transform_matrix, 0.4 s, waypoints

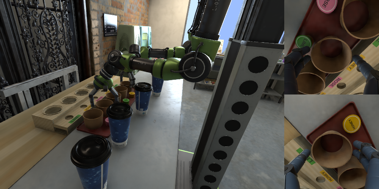R 490 -154 61, 0 0 -100, -86 51 0, 98, tips 0 -59 146, 12 57 147, -12 56 147. L 494 159 61, 0 0 -100, 87 49 0, 97, tips 0 58 146, 12 -56 147, -12 -56 147. Base. Camera 166 746 438, 20 -88 -43, -96 -26 7
right matrix: -0.512 -0.859 -0.002 0.490 -0.859 0.512 0.001 -0.154 0.000 0.002 -1.000 0.061; gripper: 0.098; thumb: 0.000 -0.059 0.146; index: 0.012 0.057 0.147; middle: -0.012 0.056 0.147
left matrix: -0.493 0.870 0.000 0.494 0.870 0.493 -0.001 0.159 -0.001 -0.001 -1.000 0.061; gripper: 0.097; thumb: 0.000 0.058 0.146; index: 0.012 -0.056 0.147; middle: -0.012 -0.056 0.147
base: 0.000 0.000 0.000

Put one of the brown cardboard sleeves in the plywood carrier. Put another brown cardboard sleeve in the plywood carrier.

right matrix: -0.512 -0.859 -0.001 0.490 -0.859 0.512 0.001 -0.154 0.000 0.001 -1.000 0.060; gripper: 0.076; thumb: 0.000 -0.046 0.146; index: 0.012 0.048 0.147; middle: -0.012 0.048 0.147
left matrix: -0.493 0.870 0.000 0.494 0.870 0.493 -0.001 0.159 -0.001 0.000 -1.000 0.060; gripper: 0.083; thumb: 0.000 0.052 0.146; index: 0.012 -0.052 0.147; middle: -0.012 -0.051 0.147
